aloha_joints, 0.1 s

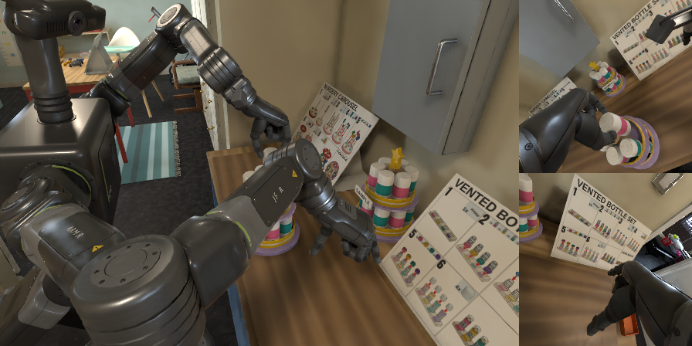R joints 120 57 -110 108 67 -78 78, 534 -309 214, 0 0 -100, 91 -42 0, 72, tips 15 -12 123, 15 106 124, 6 43 74, -10 40 66, -22 39 59. L joints 133 11 -103 100 88 -77 89, 465 -43 307, 0 0 -100, -100 0 0, 22, tips 15 -21 124, 15 -70 126, 6 -45 63, -10 -42 56, -22 -42 50. Torso joints 235. Base. Camera 277 -700 675, 20 82 -53, 97 -24 -2
[2.324, 0.195, -1.802, 1.748, 1.537, -1.345, 1.557, 0.23, 0.015, -0.021, 0.124, 0.015, -0.070, 0.126, 0.006, -0.045, 0.063, -0.010, -0.042, 0.056, -0.022, -0.042, 0.050, 2.100, 1.001, -1.923, 1.887, 1.162, -1.354, 1.364, 0.75, 0.015, -0.012, 0.123, 0.015, 0.106, 0.124, 0.006, 0.043, 0.074, -0.010, 0.040, 0.066, -0.022, 0.039, 0.059, 0.235, 0.000, 0.000, 0.000]

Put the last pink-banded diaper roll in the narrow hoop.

[2.325, 0.199, -1.801, 1.754, 1.537, -1.346, 1.559, 0.07, 0.016, -0.035, 0.121, 0.017, -0.056, 0.122, 0.006, -0.045, 0.063, -0.011, -0.042, 0.056, -0.022, -0.042, 0.050, 2.100, 0.996, -1.922, 1.886, 1.164, -1.356, 1.368, 0.75, 0.015, -0.012, 0.123, 0.015, 0.106, 0.124, 0.006, 0.043, 0.074, -0.010, 0.041, 0.066, -0.021, 0.039, 0.059, 0.235, 0.000, 0.000, 0.000]
